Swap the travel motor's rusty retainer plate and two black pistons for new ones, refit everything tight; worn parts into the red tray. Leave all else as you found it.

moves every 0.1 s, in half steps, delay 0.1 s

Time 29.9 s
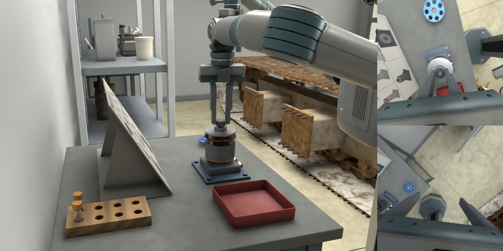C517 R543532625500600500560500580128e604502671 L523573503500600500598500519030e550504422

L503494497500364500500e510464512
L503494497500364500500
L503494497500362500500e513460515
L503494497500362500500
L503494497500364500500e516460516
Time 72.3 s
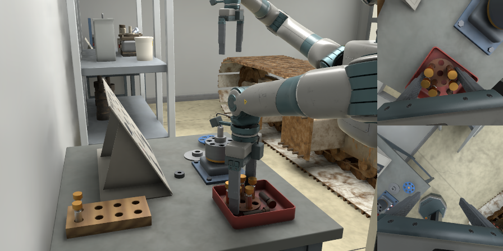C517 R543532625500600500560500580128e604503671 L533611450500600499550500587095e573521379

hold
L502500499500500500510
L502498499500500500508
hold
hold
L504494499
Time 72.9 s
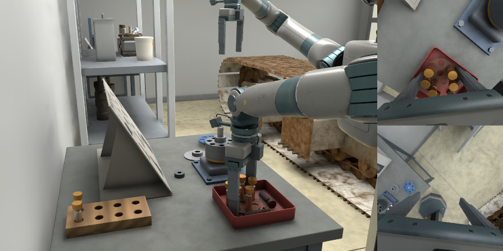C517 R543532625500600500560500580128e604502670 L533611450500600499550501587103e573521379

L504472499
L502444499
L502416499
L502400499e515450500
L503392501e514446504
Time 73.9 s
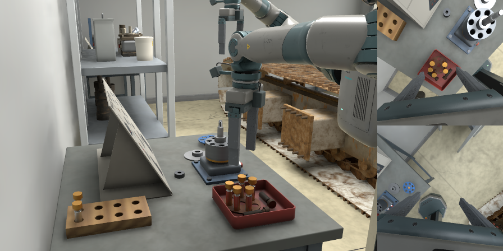C517 R543532625500600500560500580128e604502671 L532577454500600500550500587103e576505381

L489450606e443458587
L488474621e434468598
L486490628e431476608
L486496630e434482611
L487498632e440486615
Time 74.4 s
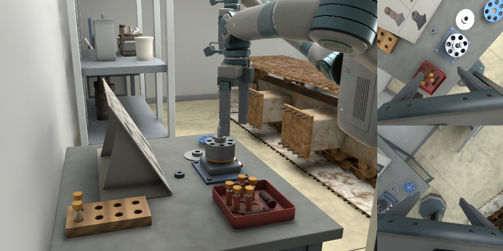C517 R543532625500600500560500580128e604502671 L529569479500600499550501587112e565495399

L488498629e446490615
L488498629e452492620
L488498629e457496623
L486498630e463500623
L486496630e468504625
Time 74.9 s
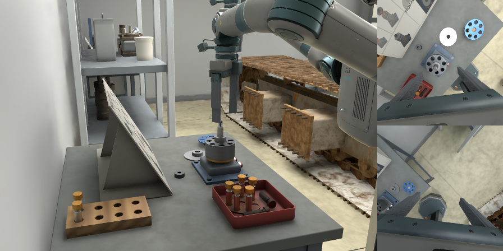C517 R543532625500600500560500580128e604502670 L526569509500600499550501587112e553492426

L486496630e475506627
L488496629e480510630
L488498629e486514630
L488500629e493518632
L487508626e498524633
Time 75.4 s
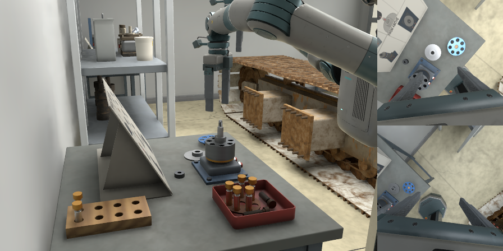C517 R543532625500600500560500580128e604502670 L523568538500600499550501587112e548493455

L488522621e500536628
L489552604e499550611
L490584583e495564590
L494610554e490572562
L496618533e486576542
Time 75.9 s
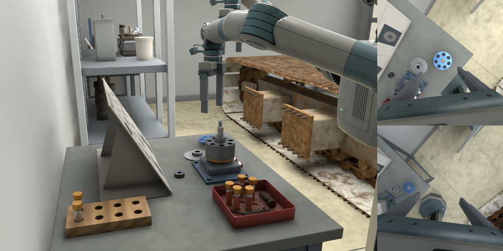C517 R543532625500600500560500580128e604502670 L520579562500600499550501587112e548501481

L498608515e486568523
L500588506e490554514
L503554501
hold
hold
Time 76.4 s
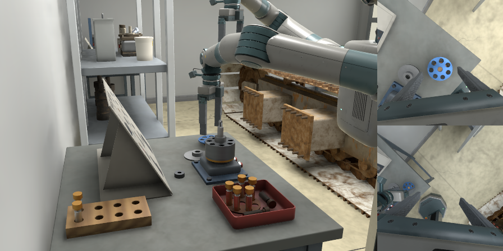C517 R543532625500600500560500580128e604502670 L519599566500600499550500587112e546514486

hold
hold
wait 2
L503506497
L503514495
L503528495
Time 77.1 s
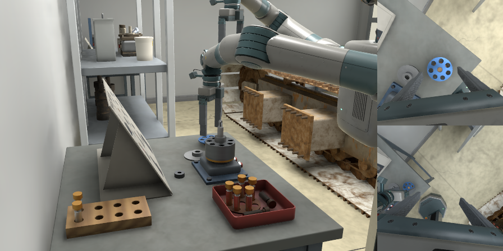C517 R543532625500600500560500580128e604502670 L520600566500600500550500587112e545515486

L501538497
L501540497
L502532499
L504522499
L504512499
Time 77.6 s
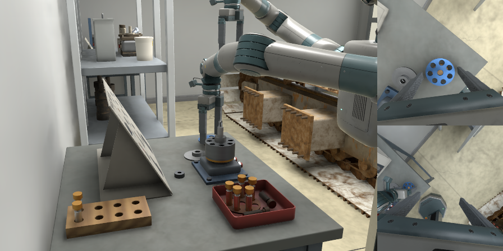C517 R543532625500600500560500580128e604502670 L519608566500600500550500587112e544519486

L503506497
L501502497500500500473
hold
hold
hold
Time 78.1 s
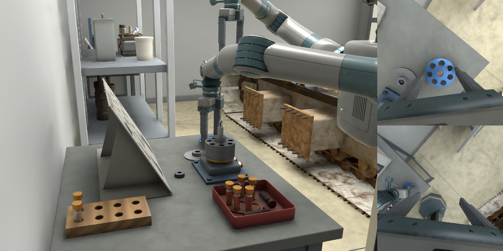C517 R543532625500600500560500580128e604502670 L520609566500600500550500587095e544521486

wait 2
L503470497e504482501
L503438495e507464496
L505406482500504500500e507446481
L510394465500508500500e505440463
L515396441500512500500e502438439
L520406418500514500500e501438418
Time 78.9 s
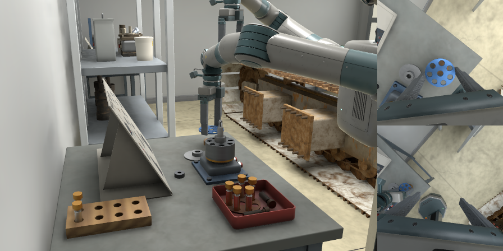C517 R543532625500600500560500580128e604502670 L520596563500600500551501586095e545512483

L522420397499514498500e502444399
L524430383499514498500e504452386
L520438376499514498500e507460381
L515440374499514498500e512466379
L508442372499514498500e517472381
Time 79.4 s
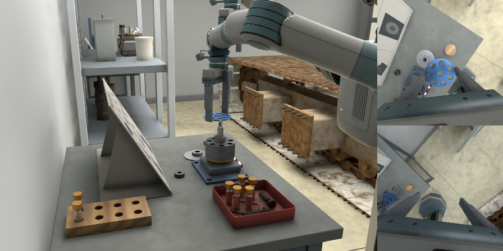C517 R543532625500600500560500580128e604502670 L524579541499600500560500580095e546499459

L502442372499512498500e522476384
L497446371499512498500e525484385
L494452374500512500500e527490393
L494480393498512501500e521504412
L495504418498510501500e512514438
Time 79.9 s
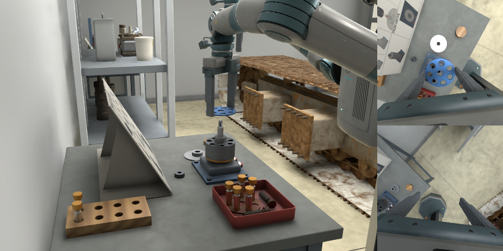C517 R543532625500600500560500580128e604502670 L524567514500600501568500573095e551493432

L498514453e504516465
Le500510485
L503502495
hold
hold
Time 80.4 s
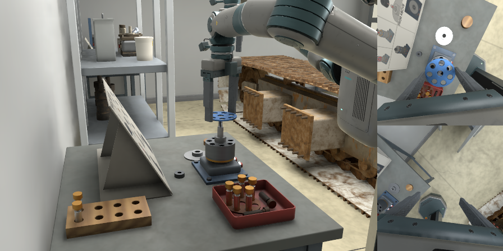C517 R543532625500600500560500580128e604502671 L523568503500600500571500570095e553495423

L501502497
L501510497
L501526497
L501540497
L503550497
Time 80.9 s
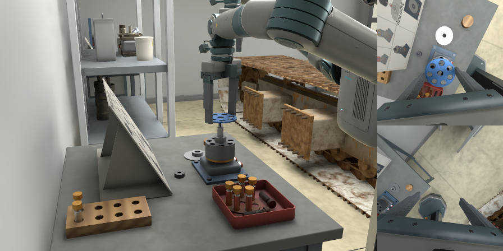C517 R543532625500600500560500580128e604502671 L523570503500600500571500570095e552496423

L503552497e488528502
L501546497e490524503
L502536499e492518502
L504524499
L504514499
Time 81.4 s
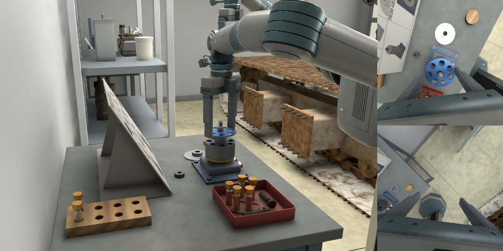C517 R543532625500600500560500580128e604502670 L523581503500600500571500570095e550502423

L503506497
hold
hold
hold
L502498499500500500510
L502498499500500500508
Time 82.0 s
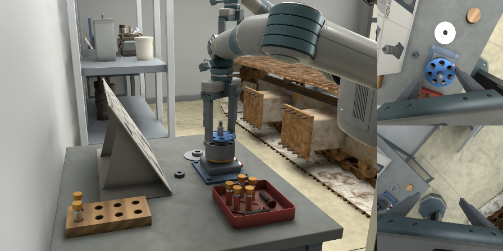C517 R543532625500600500560500580128e604502670 L523584503500600500571500570095e550503423

hold
hold
L504486492
L508464485500502500500
L515456462500504500500
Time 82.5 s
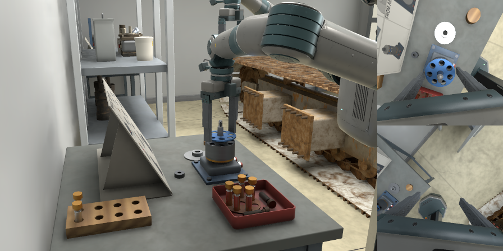C517 R543532625500600500560500580128e604502670 L523583503500600500571500570103e550503423

L527470431500508500500
L535496405500510500500e539504410
L541516389500512500500e545514398
L543528384500512500460e549522397
L544532386499512498460e553530395
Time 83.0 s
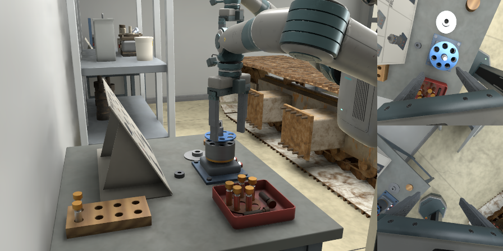C517 R543532625500600500560500580128e604502670 L528579488499600500575501566103e557501408

L544534388499512498460e557534400
L542534388499512498465e564536402
L540532395500510500500e565532413
L535528410500508500500
L525518438500506500500
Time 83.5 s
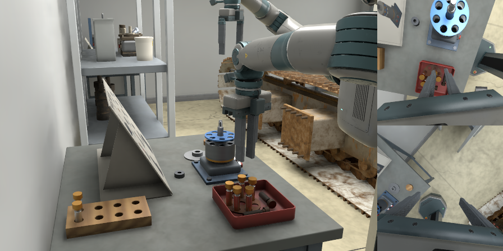C517 R543532625500600500560500580128e604503671 L537587463500600500581500559027e571508385

L515510466
hold
hold
hold
hold
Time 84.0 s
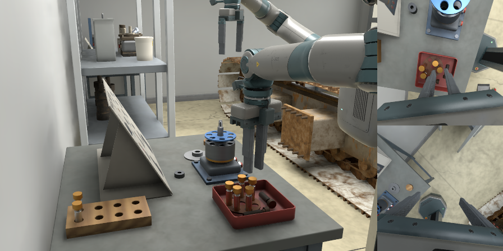C517 R543532625500600500560500580128e604502671 L540589455500600500582500557027e576511379

L501506497
L501514497500502500500
L502530499
L502538499
L502532499
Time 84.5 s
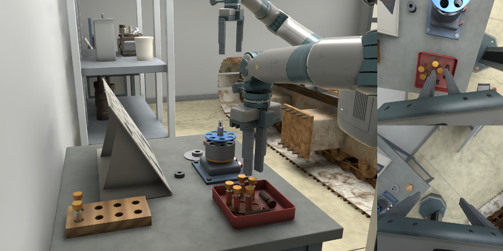C517 R543532625500600500560500580128e604502671 L540592455500600500583500556027e576512379

L502520499
L502508499
L502504499500500500485
hold
hold
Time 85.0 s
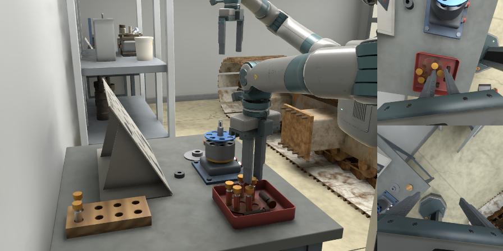C517 R543532625500600500560500580128e604502671 L540597455500600500583500556021e575515379

hold
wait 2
L502472499
L502442499
L502412506e507454510
L501398516500496500500e503442518
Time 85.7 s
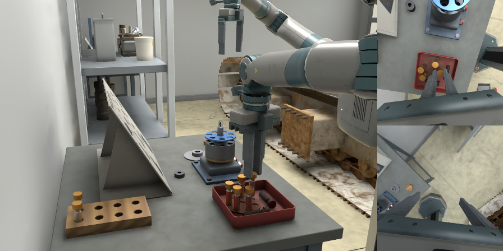C517 R543532625500600500560500580128e604502671 L539591455500600500583500556021e575513379

L498398540498494501500
L495406564500492500500
L489428592500494500500
L479446607500492500500e441452594
L459460611500492500500e435460608
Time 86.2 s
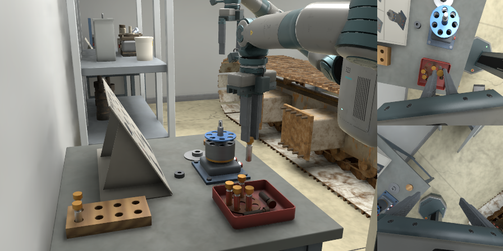C517 R543532625500600500560500580128e604502671 L538571468500600500580500560021e572500387

L440464609500492500500e438470610
L425468601501492502500e442482608
L418470593501492502500e447490605
L423474576e457494591
L436480558503496501500
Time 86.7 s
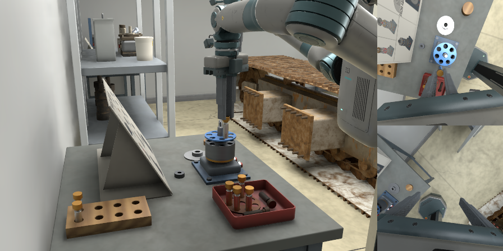C517 R543532625500600500560500580128e604502670 L523564491501600499576500565021e559494412

L462488533
L483494512501498502500
hold
L501496497
L504498499501500502500
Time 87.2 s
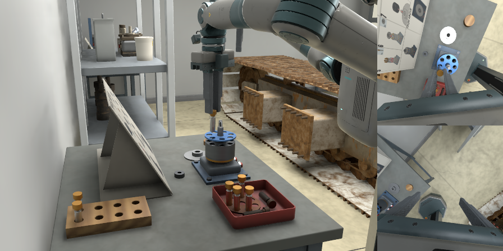C517 R543532625500600500560500580128e604502670 L516562497500600500575500566021e555493421

L502498499
hold
L501498497
L503506497
L503518497
L502538499
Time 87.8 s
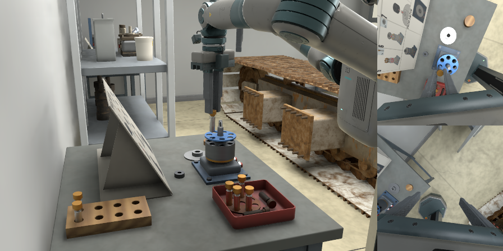C517 R543532625500600500560500580128e604502671 L516563498500600500575500566021e555493421

L502552499
L502562499
L501562497e487530500
L503552497
L503540497
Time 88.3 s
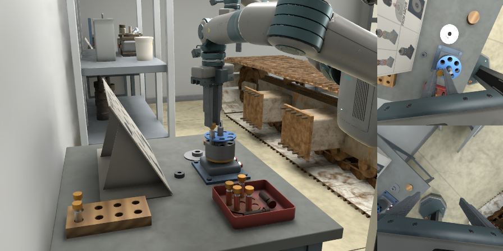C517 R543532625500600500560500580128e604502671 L516574498500600500575500566021e552499421

L501526497
L501516497
L501508497
hold
hold
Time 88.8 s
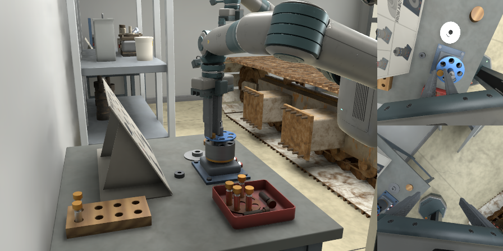C517 R543532625500600500560500580128e604502671 L516581498500600500575500566021e551502420

hold
L501498497500500500510
L501498497500500500505
hold
L504498501
